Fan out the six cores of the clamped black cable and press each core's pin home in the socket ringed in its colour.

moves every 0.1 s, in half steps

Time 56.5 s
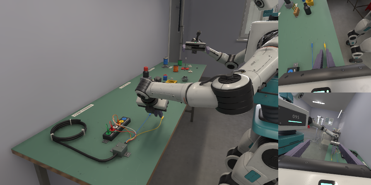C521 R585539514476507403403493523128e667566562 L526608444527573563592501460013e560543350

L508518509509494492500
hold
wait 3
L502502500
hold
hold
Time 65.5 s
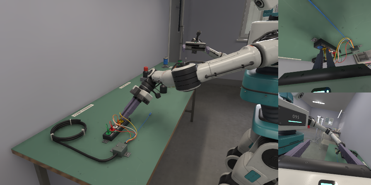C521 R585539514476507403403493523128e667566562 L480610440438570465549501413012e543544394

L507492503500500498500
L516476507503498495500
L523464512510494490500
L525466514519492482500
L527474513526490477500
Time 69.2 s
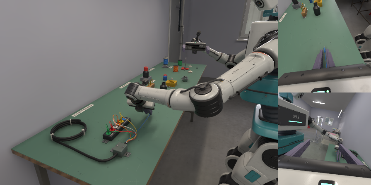C521 R585539514476507403403493523128e667566562 L515614464526571566593500463012e553556371

L508520519
L504514509
L501506504
L500502502
hold
L500502500500500500487
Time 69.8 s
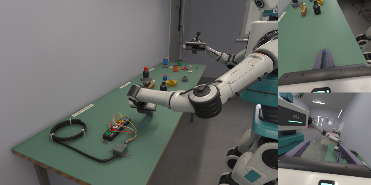C521 R585539514476507403403493523128e667566562 L516617467526571566593500463012e553557373

hold
hold
hold
hold
hold
L500490498496500503500
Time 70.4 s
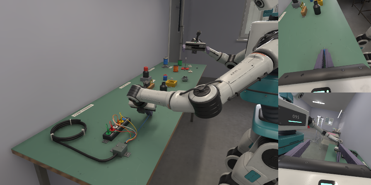C521 R585539514476507403403493523128e667566562 L516617467526571566593500463007e553557373

L497476496493502507500
L493464495486508513500
L490462490477512519500
L488462488473512521500
L483466487474512523500
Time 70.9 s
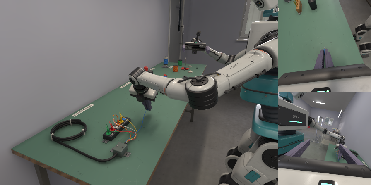C521 R585539514476507403403493523128e667566562 L514609465520583552590506456007e550550373

L481468487476512523500
L479470486475512521500
L475472484473512521500
L473474485474512523500
L472476483474512523500
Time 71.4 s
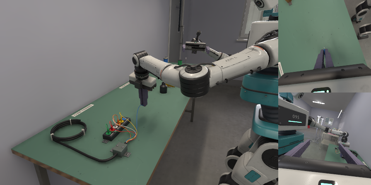C521 R585539514476507403403493523128e667566562 L507601461505596529582513444007e545543378

L470480481474512523500
L470482481474512523500
L470484481474512523500
L468488482475510521500
L468490482475510521500
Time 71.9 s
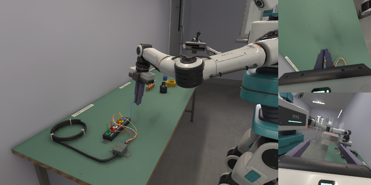C521 R585539514476507403403493523128e667566562 L498596455483599504571515431007e542538385

L468494482474512523500
L468496482474512523500
L470500483474512523500
L470502483474512523500
L473506485476512523500
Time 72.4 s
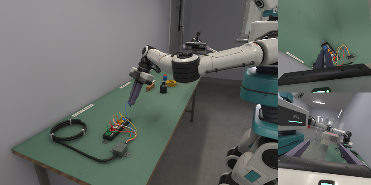C521 R585539514476507403403493523128e667566562 L489595451461591483559511420007e541536391

L475510484476512523500
L477514486474512523500
L480516490473512521500
L484520489473512521500
L486524490477510521500
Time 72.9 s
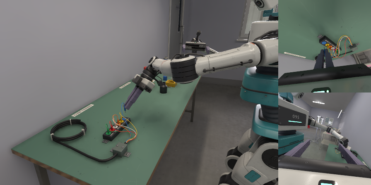C521 R585539514476507403403493523128e667566562 L484599447443576470549502413007e541538395

L491528494486506515500
L495528497
L498524498
L500516500500500500500
L500510502
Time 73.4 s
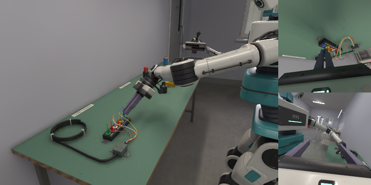C521 R585539514476507403403493523128e667566562 L483606447437570467546500411007e542541398

L500508500
L500508500
L500508500
L500508500
L500508500
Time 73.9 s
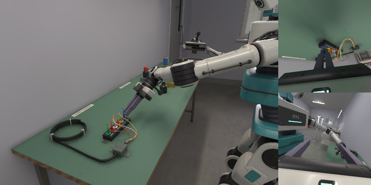C521 R585539514476507403403493523128e667566562 L483608447437570467546500411007e542542398

hold
hold
hold
L502508500
L502516500500500498500
L502520500501500496500
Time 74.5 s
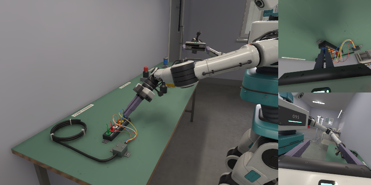C521 R585539514476507403403493523128e667566562 L483609447437570467547500411007e542543398

L504520497
L504524497501502494500
L504526497
hold
L504520497
L502514498501500496500
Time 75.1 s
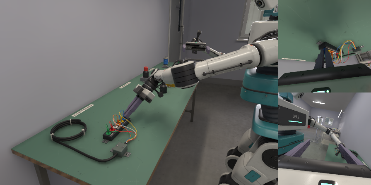C521 R586539514476507403403493523128e667566562 L483611447437570467546500411007e542543398

L502506500500500498500
L500502500
L500500500500500500500
hold
L500498500
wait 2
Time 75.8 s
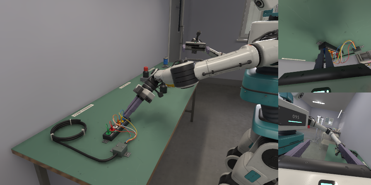C521 R585539514476507403403493523128e667566562 L483611447436570467546500411007e542543398

hold
L500498500500498500510
L500498500500500500505
L500498500500500500500
hold
hold
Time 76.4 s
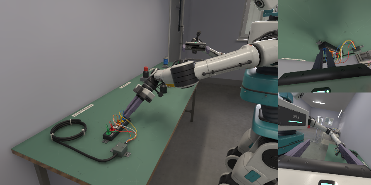C521 R585539514476507403403493523128e667566562 L483610447437570467546500411014e542543398

hold
L502498502
L511484506
L523464512
L536442520
L545430524e488448514
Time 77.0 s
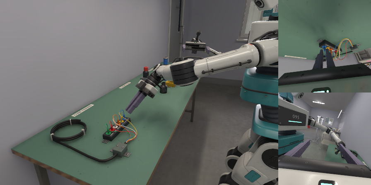C521 R585539514476507403403493523128e667566562 L486605448437570467546500411012e542540399

L548422526e487430519
L545424524500500500517e491430518
L536440518e495444519
Re500500500 L525456512498498500533e499454516
L516474507e498470513
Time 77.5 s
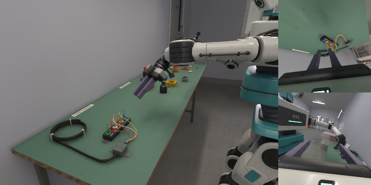C521 R585539514477507403403493523128e667566562 L498586454436570468546501411035e540524403

L509488504
hold
L500498500
hold
hold
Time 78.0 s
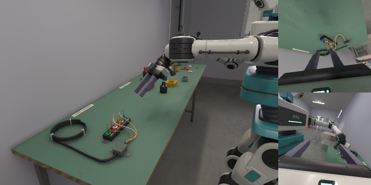C521 R585539514476507403403493523128e667566562 L499583455436570467546500411045e540522404

L481498487501504496495
L462496471502506491490
L444496453504508487500
L433498445505512483485
L428502440504516479500
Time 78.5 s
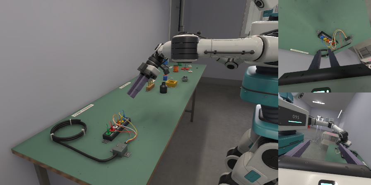C521 R585539514476507403403493523128e667566562 L488583446441576472540498408030e540520391

L428506440504518479495
L432512442506518477500
L436518443505520475495
L446526449505520475500
L455530457505520475495
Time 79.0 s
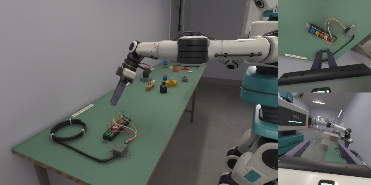C521 R585539514476507403403493523128e667566562 L470587431457589485523495403020e542521379

L469534463505522473500
L478536470505522473500
L485538476505522473500
L494540481505522473500
L501540484505520475500
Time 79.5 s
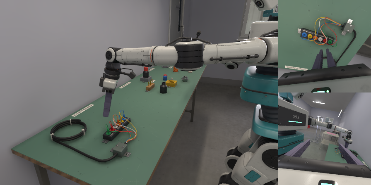C521 R585539514476507403403493523128e667566562 L464596423479598496504497400015e541525386

L506538489506518477497
L513536493503512485500
L515534495
L515526495
L513518495500500500500
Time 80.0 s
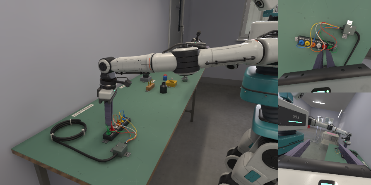C521 R585539514476507403403493523128e667566562 L467606421493600501492500400012e540529390

L510510498
L504506499
hold
hold
hold
L500498500500500500488
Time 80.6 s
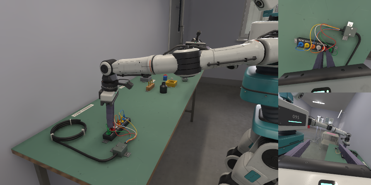C521 R585539514476507403403493523128e667566562 L469608421493600501492500400012e541530388

hold
L500500500
hold
hold
hold
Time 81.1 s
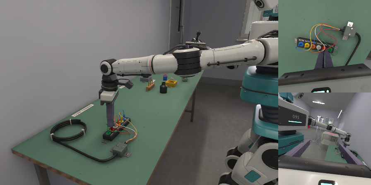C521 R585539514476507403403493523128e667566562 L469608421493600501492500400005e541530388

L500506498
L499512496500500498500
L499520494
L498526490497500496500
L498532488
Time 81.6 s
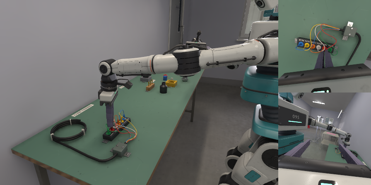C521 R586539514476507403403493523128e667566562 L469608421494600501492501400005e540530390

L497536486
L497540486
hold
L497538486496500499500
L498530490
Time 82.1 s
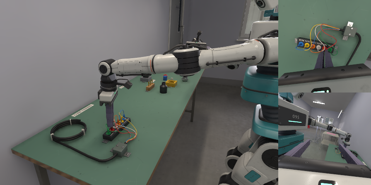C521 R586539514476507403403493523128e667566562 L469608421495600502492501400005e540531392

L500524492496500501500
L501518494
L501516494498500500500
hold
hold
L500508498
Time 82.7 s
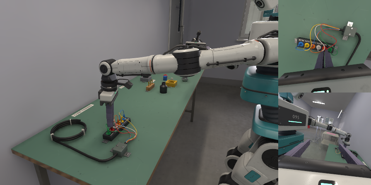C521 R586539514476507403403493523128e667566562 L469608421494600501492501400005e540530389

L500502500500500500510
L500500500500500500507
hold
hold
L498498500
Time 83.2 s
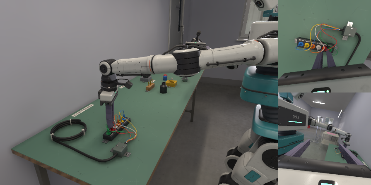C521 R585539514476507403403493523128e667566562 L469608421494600501492500400015e540530389

L492486501
L484470503500500502500
L483458507500494508500
L485450509495486517500
L492452510494482523500
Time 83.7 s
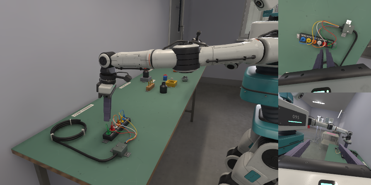C521 R585539514476507403403493523128e667566562 L465599422487599499497499400012e540526388

L501458516495480527500
L510462521493480528500
L517464527493480528500
L527466534495478529500
L536468538495478529500
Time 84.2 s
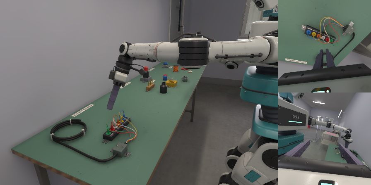C521 R585539514477507403403493523128e667566562 L469588428462592489517495402012e542521378

L546472548495478527500
L555478557495478525509
L564486559495480525500e490488545
L571492562494482523517e489494559
L573498562494482522500e489502573
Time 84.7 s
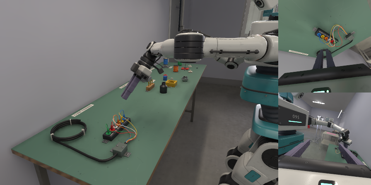C521 R585539514477507403403493523128e667566562 L485583443443579475537497407020e540519388

L572502560495484519517e492508579
L560504550497488515500
L543504535498492511508
L524504520
L512504510500498500500
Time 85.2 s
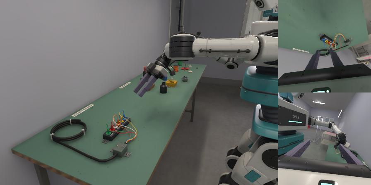C521 R585539514477507403403493523128e667566562 L498583454436570467546500411045e540521403

hold
L500500500500500500500
hold
hold
hold
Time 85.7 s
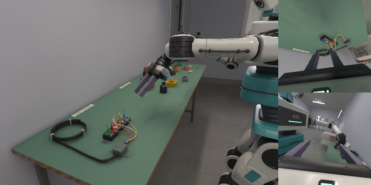C521 R585539514476507403403493523128e667566562 L499583455436570467546500411045e540521404

hold
hold
hold
hold
hold
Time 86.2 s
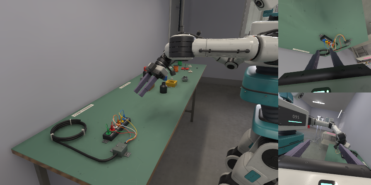C521 R585539514476507403403493523128e667566562 L499583455436570467546500411045e540521404

done
